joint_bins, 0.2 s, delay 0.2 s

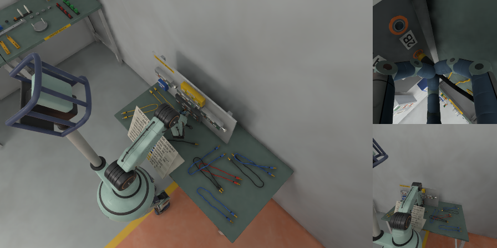R joints -4 59 112 141 57 66, 560 182 816, 64 59 -49, -77 51 -40, 2, tips 0 -8 129, 9 2 134, -9 2 134. Torso joints 304. Base. Camera 63 -427 2278, 28 32 -90, 72 -69 -2

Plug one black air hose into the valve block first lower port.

127 129 126 131 128 126 0 128 128 128 128 128 128 129 128 128 128 128 128 128
